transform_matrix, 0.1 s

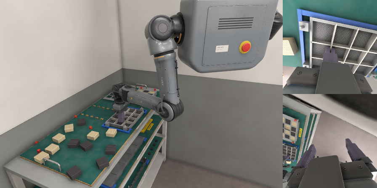R 560 -173 399, 0 0 -100, 0 -100 0, 94. L 272 416 33, -1 0 -100, 83 -56 -1, 2. Base. Camera -725 455 656, 90 -15 -41, -18 -98 -3
right matrix: 1.000 0.000 0.000 0.560 0.000 -1.000 0.000 -0.173 0.000 0.000 -1.000 0.399; gripper: 0.094
left matrix: 0.565 0.825 -0.009 0.272 0.825 -0.565 0.004 0.416 -0.001 -0.010 -1.000 0.033; gripper: 0.002
base: 0.000 0.000 0.000

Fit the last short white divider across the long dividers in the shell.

left matrix: 0.565 0.825 -0.009 0.272 0.825 -0.565 0.004 0.416 -0.002 -0.010 -1.000 0.031; gripper: 0.000
base: 0.000 0.000 0.001
